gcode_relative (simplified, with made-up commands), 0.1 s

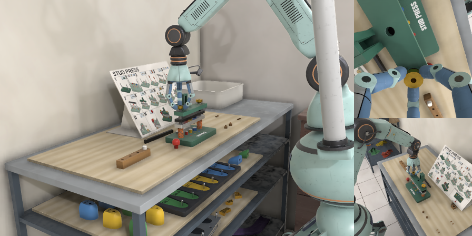R 453 91 156, 0 0 -100, -57 82 0, 22, tips 0 -18 147, 18 9 146, -16 10 146. Base. Camera -269 1158 441, 55 -80 -25, -83 -56 -3

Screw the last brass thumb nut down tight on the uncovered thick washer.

G91 G1 X0.0 Y0.0 Z0.0 A0.0 B0.0 C-12.1 S6.9
